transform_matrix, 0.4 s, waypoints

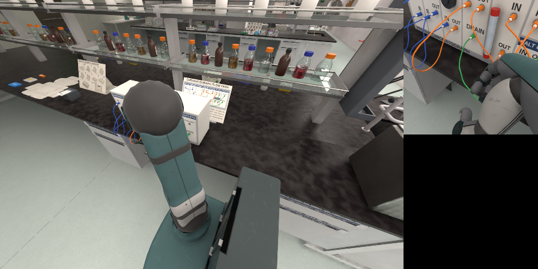R 446 -215 950, 53 23 -82, 27 -96 -10, 15, tips 17 25 107, 17 68 108, 6 43 74. Base. Head -66 46. Camera -27 99 1559, 29 -64 -72, -91 -41 0
matrix: 0.805 0.267 0.529 0.446 0.164 -0.958 0.234 -0.215 0.570 -0.101 -0.816 0.950; gripper: 0.015; thumb: 0.017 0.025 0.107; index: 0.017 0.068 0.108; middle: 0.006 0.043 0.074
base: 0.000 0.000 0.000
head: -1.149 0.798

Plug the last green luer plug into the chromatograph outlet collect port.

matrix: 0.721 0.580 0.380 0.467 0.571 -0.807 0.150 -0.192 0.393 0.109 -0.913 0.895; gripper: 0.016
head: -1.147 0.798
